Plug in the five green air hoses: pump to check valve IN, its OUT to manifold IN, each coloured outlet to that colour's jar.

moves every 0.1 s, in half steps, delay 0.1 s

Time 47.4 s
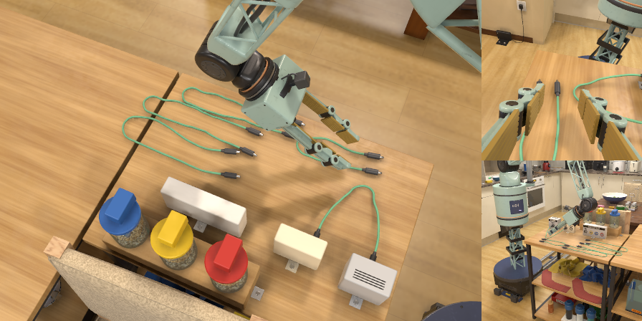C564 R551740373573564474467499406055e536585360

R520502496502486499500
hold
hold
hold
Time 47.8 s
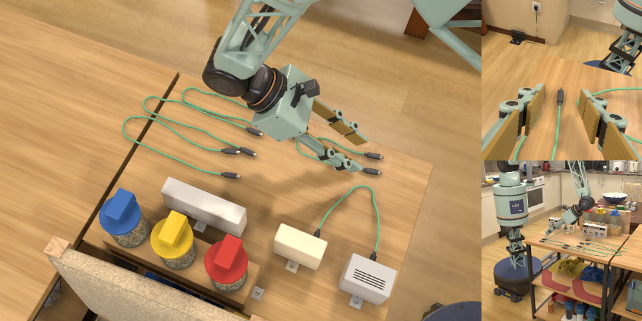C564 R554740372575564480475500403055e535581356

R515522494500498500468
R528544490500496500500
R536554488
R534546492500498500500
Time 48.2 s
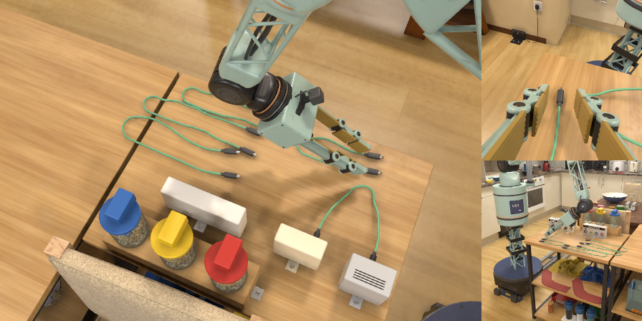C564 R558746371575563482476500403035e534584357

R525534493500498500500
R517524495
R510514498
R506508499
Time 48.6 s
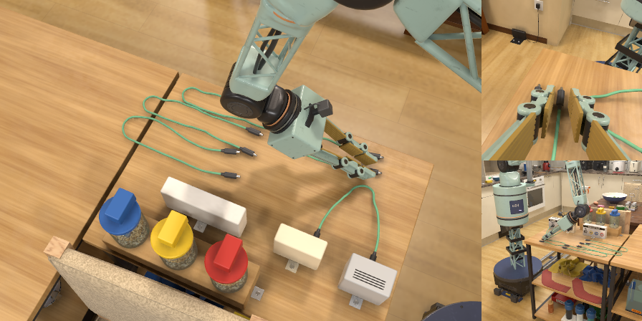C564 R563753369576563482477500403023e533590358

R504506500
R504504498
hold
hold
